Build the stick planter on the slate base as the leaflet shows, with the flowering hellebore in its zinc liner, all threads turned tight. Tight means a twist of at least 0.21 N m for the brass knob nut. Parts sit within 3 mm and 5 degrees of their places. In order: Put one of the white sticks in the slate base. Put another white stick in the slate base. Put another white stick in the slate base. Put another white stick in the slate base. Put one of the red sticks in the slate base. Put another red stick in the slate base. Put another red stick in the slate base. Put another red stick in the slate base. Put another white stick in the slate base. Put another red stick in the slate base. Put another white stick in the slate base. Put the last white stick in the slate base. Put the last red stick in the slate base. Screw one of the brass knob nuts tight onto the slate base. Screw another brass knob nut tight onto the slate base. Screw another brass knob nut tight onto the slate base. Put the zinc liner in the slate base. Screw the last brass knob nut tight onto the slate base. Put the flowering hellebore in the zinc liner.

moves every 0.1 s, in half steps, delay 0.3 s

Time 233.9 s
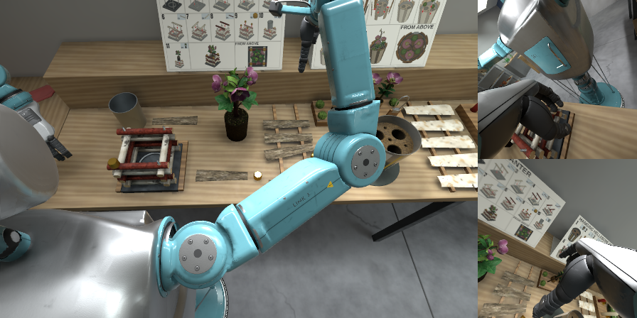C559 R539598384500600500528500596072t515488623i516606624m506544574e548598310 L372648346499600500425500566036t515478624i524428626m506428625e308593315

R503500499t500507502i500498501e483524526
R510500495503502510500t500513502i500493502e495520509
R522500486507506523500t500517501i500489501
R541504474512508540500i500488501
R554510466517510554500t500510500i500488500
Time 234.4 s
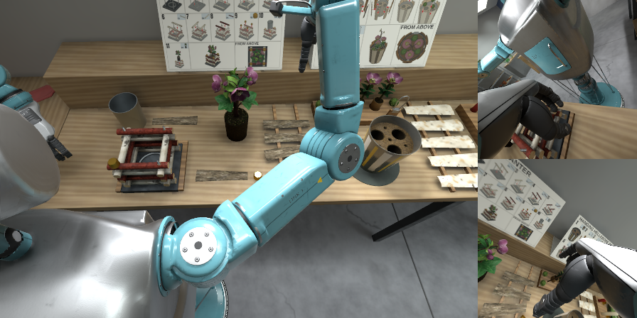C559 R540598384497600501529500596065t515493624i516603624m506544574e544606317 L372648346499600500425500566036t515478624i524428626m506428625e308594315

R551524467518510553500t500511500i500488500
R541538474516510541500t500513500i500488500
R530544479514508534500t500506500i500488500
R525548481513506530500t500503500i500495500e518546441
R520564486509504522500t500502500i500495500e501566465
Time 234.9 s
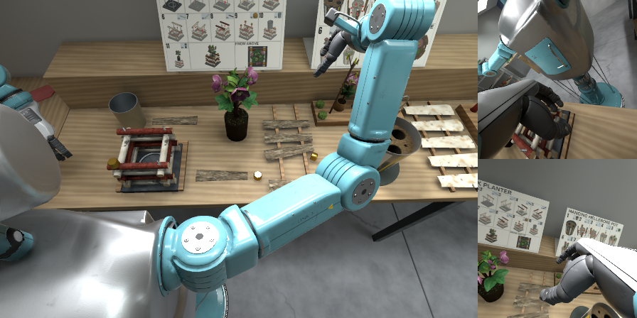C559 R550602377458589517537500593035t515513625i516583625m506544574e553615301 L372648346499600500425500566036t515478624i524428626m506428625e308594315

R516584491506504515500
R513598494502502511500t500499500i500499500
R511612493502502511500t500504499i500494499m500500499
R511626491503502510500t500502500i499499500m501500500
R510630491503502510500t500506499i500495499m500500499
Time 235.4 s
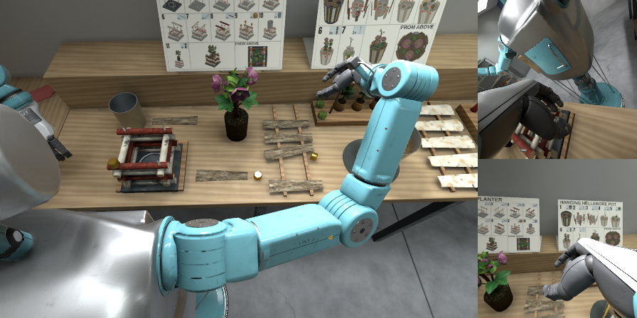C559 R554621374443578526541500591027t515517624i516576626m506544574e553634291 L372648346499600500424500566036t515478624i524428626m506428625e308594315

R509630492503502510500t500500501i500502500m500500501
R508630494503502510500t500499500i500501500
R511630493503502510500
R517628493506502508500
R529620489504502508500
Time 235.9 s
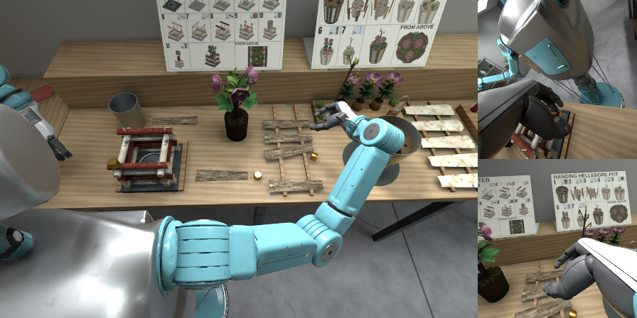C559 R557655372436571530542500591023t515520624i516574625m506543574e542657284 L372648346499600500425500566036t515478624i524428626m506428625e308594315

R550602483502502507500
R566578480503502505500
R561544483
R545518486
R523504493
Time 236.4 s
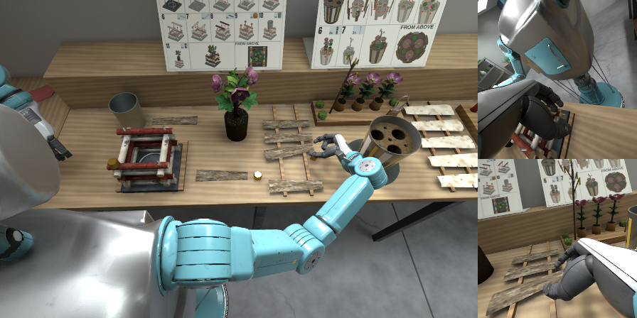C559 R565682369431565533544500590025t515519624i515574625m506543575e536663283 L372648346499600500425500566036t515478624i524428626m506428625e308594315

hold
R500500500
hold
hold
R498512499t500501500
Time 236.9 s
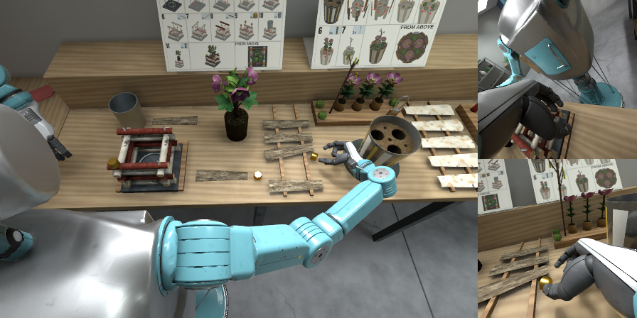C559 R573686367431564534544500590025t515519624i515574625m506543575e540658286 L372648346499600500425500566036t515478624i524428626m506428625e308594315

R494524498t500503500i500498500m500500499
R489530501t500508499i500493499m500500498
R485528506t500502500i500499500m500500499
R484522509t500507499i500494499m500500499
R484516509t500497501i500503501m500500501
R485510506
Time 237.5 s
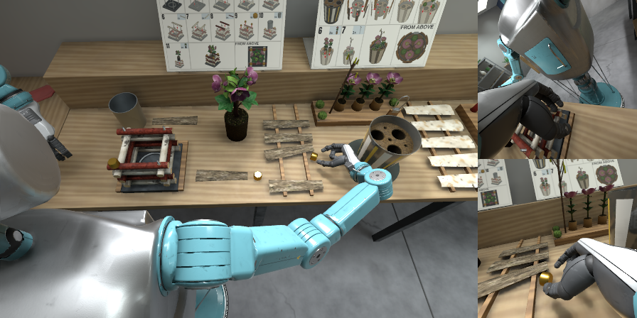C559 R572691367431564534544500590018t515524624i515570625m506543573e538661286 L372648346499600500425500566036t515478624i524428626m506428625e308594315

R488506504
hold
hold
R500500500t500504500i499496500
Rt500506500i499494500
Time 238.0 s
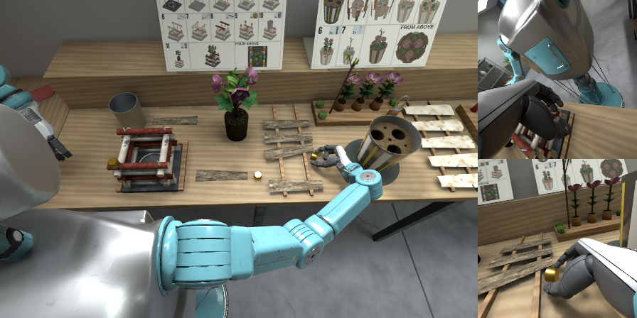C559 R568694368431565534544500590021t515522625i516573626m506543574e536662286 L372648346499600500425500566036t515478624i524428626m506428625e308594315

Rt500506500i500494500
Rt500506500i500493500
Rt500505500i500493500
Rt500502499i500496499
Rt501508497i502490497m500500499
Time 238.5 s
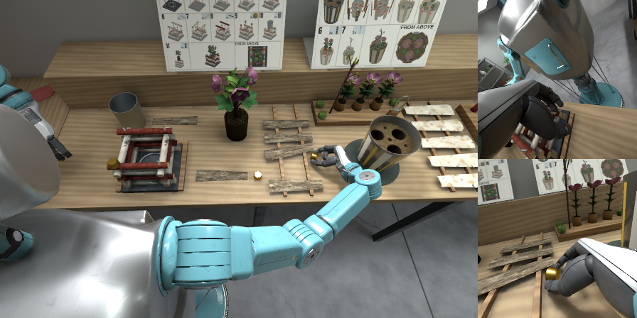C559 R568694369431565534544500590013t515527625i515568626m506543574e536663286 L372648346499600500425500566036t515478624i524428626m506428625e308594315

Rt501515495i502485495m500500497
Rt501517495i502484495
Rm500500497
Rm500500497
Rm500500497
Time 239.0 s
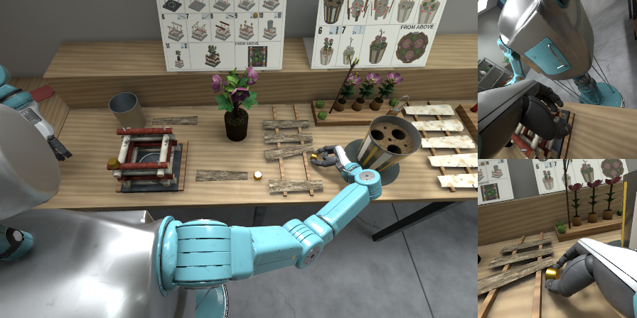C559 R568694369431565534544500590011t515528624i515565625m506543571e536663286 L372648346499600500425500566036t515478624i524428626m506428625e308594315

Rm500500497
hold
Rm500500497
hold
Rm500500497
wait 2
Rm500501499
hold
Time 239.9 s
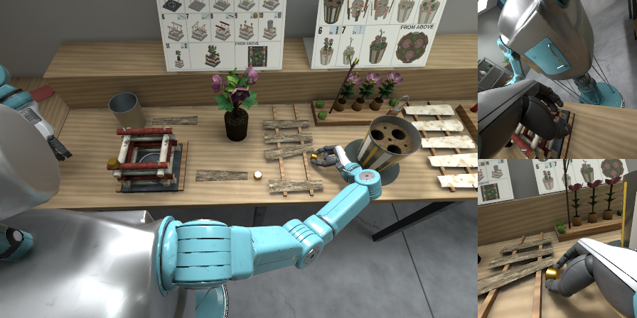C559 R568694369431565534544500590011t515528624i515565625m506544564e536663286 L372648346499600500425500566036t515478624i524428626m506428625e308594315

hold
R500488500
R501476498499500497500
R501462496491500482500
R503456492481500462500
R501456490472500440500
R500462487463500422500
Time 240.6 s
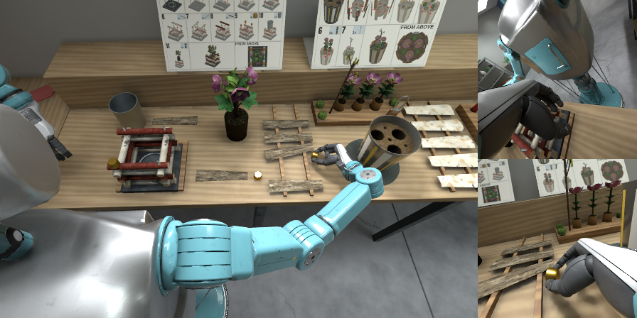C559 R568691368433566533544500590012t515528624i515565625m506545563e536663285 L372648346499600500425500566036t515478624i524428626m506428625e308594315

R498474487458500412500e527474471
R498488487455498409500e525470487
R500504487456498411500
R500518487459500414500
R501530490466500427500
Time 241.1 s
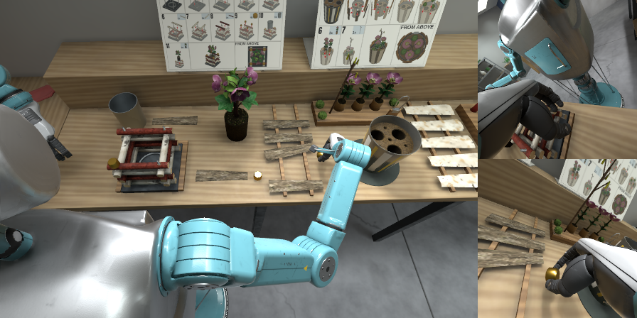C559 R570684364490599505544500590012t515528624i515565625m506545563e542659275 L372648346499600500425500566036t515478624i524428626m506428625e308594315

R503536492473500442500
R502536494481500462500
R499532497490500480500
R501526498
R500520500
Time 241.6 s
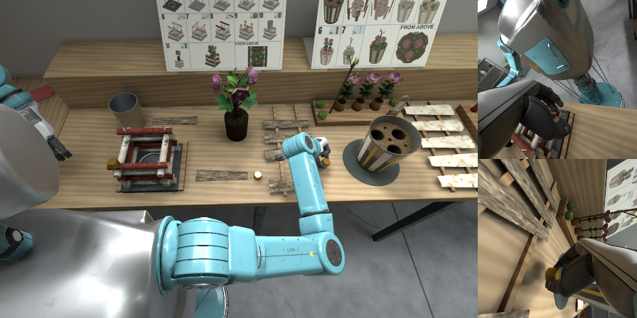C559 R573691360555579473544500590012t515528624i515565625m506545563e544655279 L372648346499600500425500566036t515478624i524428626m506428625e308594315

hold
R500502500
hold
hold
R500500500
